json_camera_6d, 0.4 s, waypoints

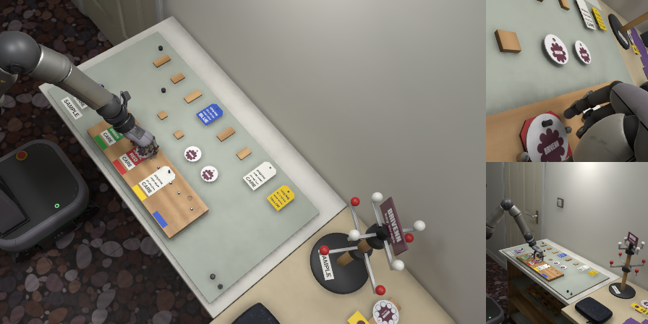R -303 -44 1381, -14 47 87, 91 40 -7, 40, tips 12 3 104, 12 74 105, 6 37 60, -8 34 53. Base. Camera 1314, 11 -41 -90
{"arm": {"position": [-0.303, -0.044, 1.381], "rotation": [0.385, -0.784, 0.487, 0.912, 0.403, -0.074], "gripper": 0.040, "thumb": [0.012, 0.003, 0.104], "index": [0.012, 0.074, 0.105], "middle": [0.006, 0.037, 0.060], "ring": [-0.008, 0.034, 0.053]}, "base": [0.000, 0.000, 0.000]}

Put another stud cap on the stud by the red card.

{"arm": {"position": [-0.299, -0.083, 1.370], "rotation": [0.388, -0.787, 0.479, 0.912, 0.403, -0.077], "gripper": 0.042, "thumb": [0.012, 0.002, 0.104], "index": [0.012, 0.076, 0.105], "middle": [0.006, 0.037, 0.062], "ring": [-0.008, 0.034, 0.056]}, "base": [0.000, 0.000, 0.000]}
